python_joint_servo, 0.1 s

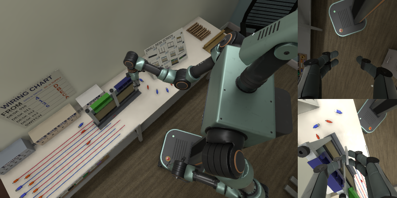R joints 26 -7 84 -3 -112 -129, 530 -175 295, -6 6 -100, -65 75 9, 0, tips 0 -9 145, 12 8 146, -12 7 146. L joints -49 9 121 9 -75 -17, 127 258 134, -6 -4 -100, -93 36 4, 44, tips 0 31 145, 12 -30 147, -12 -30 147. Torso joints 928. Base. Camera 271 360 1271, 13 -42 -90, -96 -29 0
right.servo_j([0.445, -0.123, 1.462, -0.046, -1.962, -2.247])
right.gripper.move(0.000)
right.move_thumb(0.000, -0.009, 0.145)
right.move_index(0.012, 0.008, 0.146)
right.move_middle(-0.012, 0.007, 0.146)
left.servo_j([-0.855, 0.157, 2.106, 0.156, -1.302, -0.297])
left.gripper.move(0.044)
left.move_thumb(0.000, 0.031, 0.145)
left.move_index(0.012, -0.030, 0.147)
left.move_middle(-0.012, -0.030, 0.147)
torso.move(0.928)
base.move(0.000, 0.000, 0.000)

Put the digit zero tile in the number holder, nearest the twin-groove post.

right.servo_j([0.583, -0.177, 1.304, -0.100, -1.944, -2.394])
right.move_thumb(0.000, 0.009, 0.135)
right.move_index(0.012, -0.008, 0.138)
right.move_middle(-0.012, -0.009, 0.137)
